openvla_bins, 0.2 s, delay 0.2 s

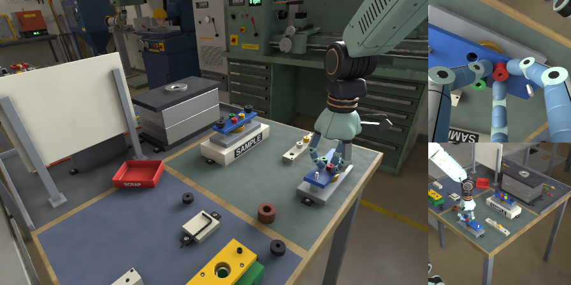R 287 54 619, 8 86 50, -76 38 -53, 21, tips 0 -18 146, 16 9 146, -16 9 146. Base. Camera 1303, -8 -86 -51

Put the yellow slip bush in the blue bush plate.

127 117 125 128 130 129 50 128 128 128 128 128 128 128 128 128 128 128 128
